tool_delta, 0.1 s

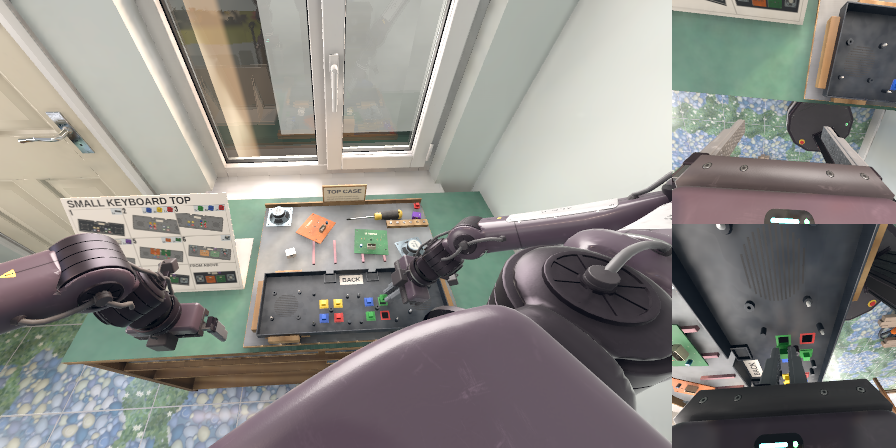R 146 662 283, -41 91 -2, 5 0 -100, 11. L -296 559 148, 0 100 0, 100 0 5, 110. Base. Head -33 51. Camera 733, 0 78 63, 100 0 0

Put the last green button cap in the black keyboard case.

R504500509500500500497 L500500500 B500500500
